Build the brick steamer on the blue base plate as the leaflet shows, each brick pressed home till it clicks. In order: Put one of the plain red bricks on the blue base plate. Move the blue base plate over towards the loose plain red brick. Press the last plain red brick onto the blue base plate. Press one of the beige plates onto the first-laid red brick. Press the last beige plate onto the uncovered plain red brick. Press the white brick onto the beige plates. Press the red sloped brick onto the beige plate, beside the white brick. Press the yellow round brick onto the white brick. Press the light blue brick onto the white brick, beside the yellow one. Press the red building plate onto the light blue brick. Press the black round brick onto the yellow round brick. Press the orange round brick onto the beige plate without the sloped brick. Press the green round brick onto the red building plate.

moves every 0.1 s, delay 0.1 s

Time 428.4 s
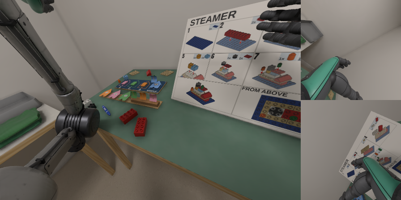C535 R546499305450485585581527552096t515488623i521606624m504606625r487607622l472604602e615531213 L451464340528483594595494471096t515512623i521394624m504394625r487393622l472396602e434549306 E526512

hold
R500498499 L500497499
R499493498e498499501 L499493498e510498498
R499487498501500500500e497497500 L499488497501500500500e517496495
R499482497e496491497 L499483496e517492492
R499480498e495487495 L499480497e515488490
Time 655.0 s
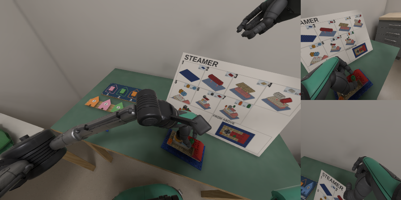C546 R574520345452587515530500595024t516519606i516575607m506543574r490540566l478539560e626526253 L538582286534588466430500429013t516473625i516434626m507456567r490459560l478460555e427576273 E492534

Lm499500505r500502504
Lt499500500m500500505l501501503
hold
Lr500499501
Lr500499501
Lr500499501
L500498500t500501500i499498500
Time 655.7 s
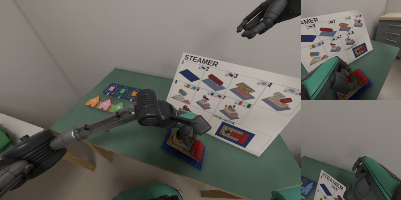C546 R574520345452587515530500595024t516519606i516575607m506543574r490540566l478539560e626526253 L538582286534588466430500429013t515473625i516434626m507457574r490460565l479461559e427576273 E492534

L499489501t500507500i499493500r500500501
L498479502t500512500i500487500e501488509
L493469507t500514500i500486500
L487463513
L483461517
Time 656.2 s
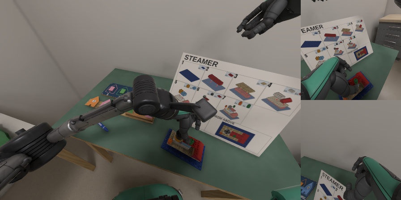C546 R574520345452587515530500595024t516519606i516575607m506543574r490540566l478539560e626526253 L536572288534588466430500429033t515486625i515420626m507457574r490460566l479461559e427572276 E492534

L481463518
L483470515
L488478512
L494487507
L498495502
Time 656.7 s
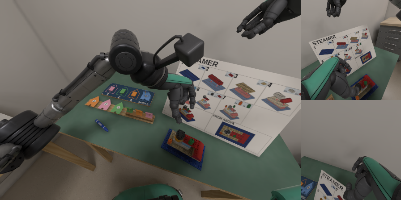C546 R574520345452587515530500595024t516519606i516575607m506543574r490540566l478539560e626526253 L528556296534588466430500429037t515489625i515417626m507457574r490460566l479461559e425563280 E492534

hold
hold
hold
hold
hold
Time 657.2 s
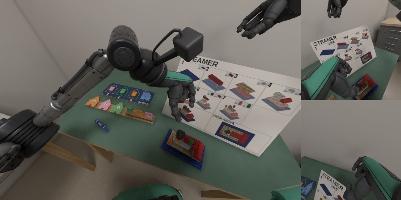C546 R574520345452587515530500595024t516519606i516575607m506543574r490540566l478539560e626526253 L528556296534588466430500429037t515489625i515417626m507457574r490460566l479461559e425563281 E492534

hold
hold
hold
hold
hold
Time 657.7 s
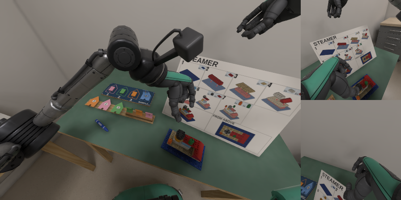C546 R574520345452587515530500595024t516519606i516575607m506543574r490540566l478539560e626526253 L528556296534588466430500429037t515489625i515417626m507457574r490460566l479461559e425563281 E492534

done
